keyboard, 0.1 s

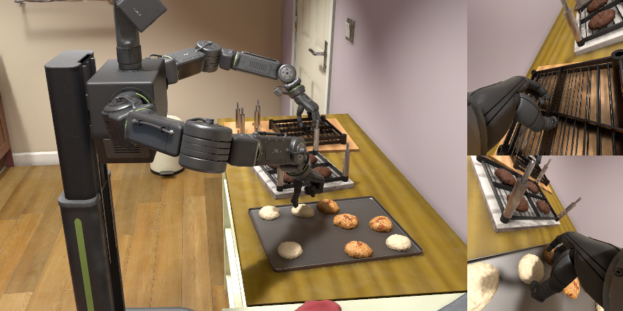R 179 647 1205, 0 100 0, 68 0 73, 43, tips 12 1 99, 12 77 100, 5 37 62, -8 34 56, -18 32 50. L 258 643 1758, 0 100 0, -83 0 55, 33, tips 13 -17 104, 20 -62 105, 6 -62 105, -8 -33 56, -18 -32 50. Camera 1551, 0 39 92, 100 1 0

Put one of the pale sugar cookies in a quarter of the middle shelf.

R> x1 L> f1 x5 thumb 0 -4 0 index 0 4 0 middle 0 5 0
